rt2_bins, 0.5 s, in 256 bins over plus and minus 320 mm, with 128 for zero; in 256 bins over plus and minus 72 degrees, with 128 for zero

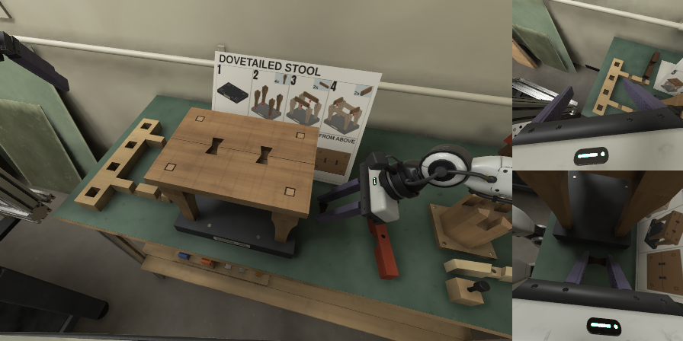R 428 -152 50, 13 56 -82, 98 -21 0, 42. L 512 444 311, 55 17 -82, 30 -96 0, 122. Base. Head 2 52. Camera 145 2 553, 62 2 -79, 3 -100 0

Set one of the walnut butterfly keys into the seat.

0 127 131 177 128 128 128 191 128 128 128 128 128 128 13 128 128 128 128 128
